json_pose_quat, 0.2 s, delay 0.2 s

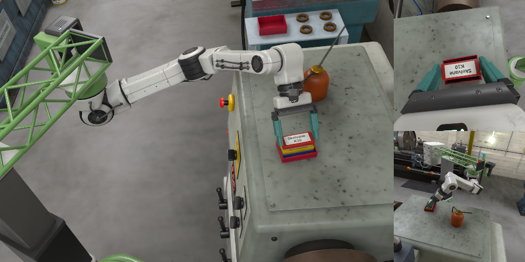R 418 -679 59, -51 -39 -77, -60 80 0, 89. Camera -293 -859 943, 53 39 -75, 48 -87 -11
{"arm": {"position": [0.418, -0.679, 0.059], "rotation": [0.324, 0.295, -0.892, 0.109], "gripper": 0.089}}

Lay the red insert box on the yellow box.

{"arm": {"position": [0.417, -0.680, 0.054], "rotation": [0.323, 0.299, -0.891, 0.110], "gripper": 0.085}}
